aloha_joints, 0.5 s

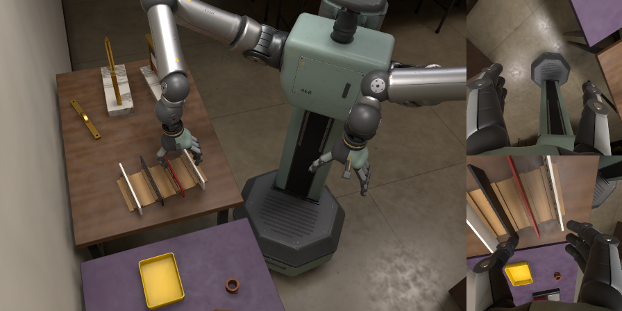R joints -33 124 27 118 -66 26 13, 428 -360 153, -8 7 -99, -60 79 11, 81, tips 0 -54 145, 23 44 146, 0 44 146, -23 44 146. L joints 142 30 -112 126 -69 39 -86, 395 115 281, 0 0 -100, 0 -100 0, 126, tips 0 76 145, 23 -74 147, 0 -74 147, -23 -74 147. Torso joints 660. Base. Camera 1144 39 1195, -60 -19 -78, -36 93 5
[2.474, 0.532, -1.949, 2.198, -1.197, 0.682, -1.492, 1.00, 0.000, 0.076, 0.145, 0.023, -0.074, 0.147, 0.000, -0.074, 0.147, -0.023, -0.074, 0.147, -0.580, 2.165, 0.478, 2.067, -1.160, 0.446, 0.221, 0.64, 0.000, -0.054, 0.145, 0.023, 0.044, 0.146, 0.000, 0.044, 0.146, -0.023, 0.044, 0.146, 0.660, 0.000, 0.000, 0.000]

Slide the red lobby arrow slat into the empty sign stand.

[2.474, 0.532, -1.949, 2.200, -1.197, 0.681, -1.491, 1.00, 0.000, 0.076, 0.145, 0.023, -0.074, 0.147, 0.000, -0.074, 0.147, -0.023, -0.074, 0.147, -0.731, 2.137, 0.409, 1.975, -1.066, 0.362, -0.100, 0.35, 0.000, -0.036, 0.144, 0.023, 0.022, 0.146, 0.000, 0.022, 0.146, -0.023, 0.022, 0.146, 0.661, 0.000, 0.000, 0.000]
